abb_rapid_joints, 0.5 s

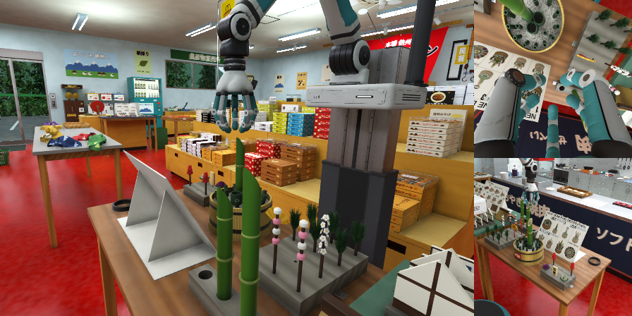R joints 2 31 106 0 45 -56, 575 -14 1118, -3 0 -100, 59 81 -1, 47, tips 0 -32 147, 30 -10 147, 18 25 146, -19 26 147, -30 -10 146. Torso joints 887. Base. Camera 1012 577 1190, -59 -78 -22, -80 60 2
MoveAbsJ [1.7,30.9,105.7,0.2,44.9,-55.9], vmax, fine, tool0;
g_MoveTo 47.1;
Set_thumb [0.0,-31.7,146.7];
Set_index [30.2,-9.7,146.7];
Set_middle [18.1,25.5,146.4];
Set_ring [-18.7,25.7,146.6];
Set_little [-29.6,-10.0,146.1];
Set_torso [887.2];
Set_base [0.0,0.0,0.0];

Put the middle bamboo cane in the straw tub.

MoveAbsJ [-5.8,40.2,90.2,0.9,51.0,-27.9], vmax, fine, tool0;
Set_thumb [0.0,-31.2,146.7];
Set_index [29.9,-9.8,146.7];
Set_middle [17.9,25.2,146.5];
Set_ring [-18.9,25.8,146.6];
Set_little [-29.7,-10.1,146.1];
Set_base [0.0,-0.1,0.0];
